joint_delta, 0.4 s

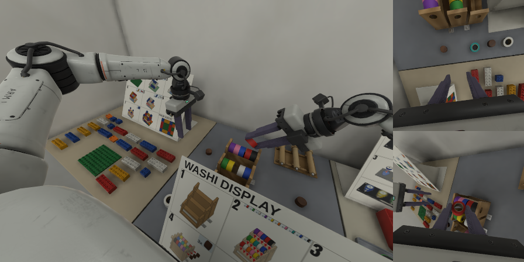R joints 101 28 -103 86 -58 46 43, 542 40 190, 13 66 -74, 11 -75 -65, 41. L joints 114 52 -116 92 -77 82 -55, 503 317 148, 4 0 -100, -100 1 -4, 50. Torso joints 385. Base. Camera 143 43 515, 67 39 -63, 51 -86 0

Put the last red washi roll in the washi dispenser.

R550486414571568428850496 B500500500
